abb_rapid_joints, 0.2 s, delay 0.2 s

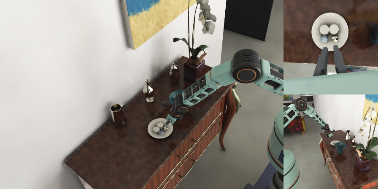R joints 57 53 -6 89 -12 14 -149, 341 -632 91, 8 -42 -91, -98 -19 0, 14. Torso joints 253. Camera 1085 35 1337, -47 -53 -71, -65 75 -12
MoveAbsJ [57.1,53.3,-6.2,89.0,-12.3,14.3,-149.5], vmax, fine, tool0;
g_MoveTo 14.1;
Set_torso [252.7];

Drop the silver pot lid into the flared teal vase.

MoveAbsJ [57.2,56.3,-6.2,86.7,-12.5,13.7,-148.9], vmax, fine, tool0;
